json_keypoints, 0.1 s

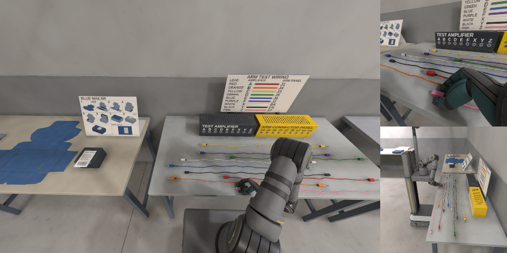R 312 -103 13, -1 71 -71, 100 1 0, 12, tips 13 22 105, 13 56 105, 5 37 62. Base. Camera 21 160 761, 71 2 -70, 3 -100 0
{"arm": {"points": [313.8, -187.5, 98.1, 296.5, -102.8, 13.3, 328.4, -102.5, 13.2], "thumb": [12.9, 21.9, 104.8], "index": [12.7, 56.2, 105.0], "middle": [5.4, 36.6, 62.3]}, "base": [0.0, 0.0, 0.000]}

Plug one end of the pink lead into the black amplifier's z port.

{"arm": {"points": [313.8, -187.7, 98.1, 300.9, -102.9, 13.4, 324.0, -102.6, 13.3], "thumb": [12.9, 28.9, 104.8], "index": [12.7, 52.2, 106.0], "middle": [5.3, 36.6, 62.4]}, "base": [0.0, 0.1, 0.000]}
